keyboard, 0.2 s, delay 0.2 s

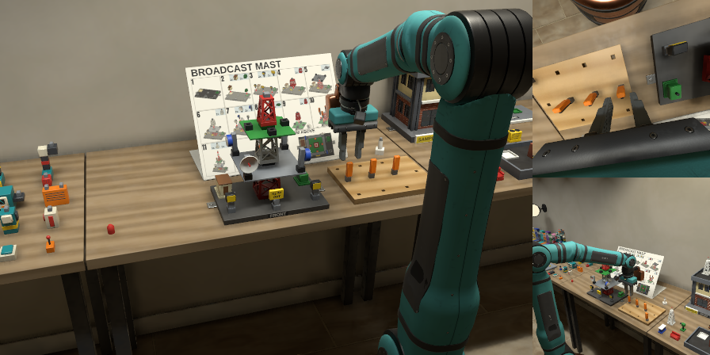R 208 612 1242, 0 100 1, -97 0 -25, 31. Camera 707, 0 48 88, 100 0 0

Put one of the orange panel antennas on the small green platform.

> f13 q1
